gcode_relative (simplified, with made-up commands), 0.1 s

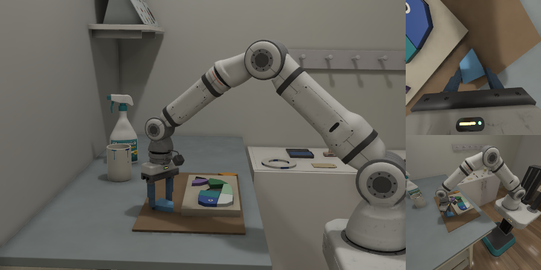R 636 -194 34, 0 -1 -100, 61 79 0, 58. Base. Camera 405 1018 509, 8 -97 -22, -100 -9 1

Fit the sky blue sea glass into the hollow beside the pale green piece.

G91 G1 X-1.5 Y-0.5 Z9.6 A0.2 B-0.2 C0.8 S53.9
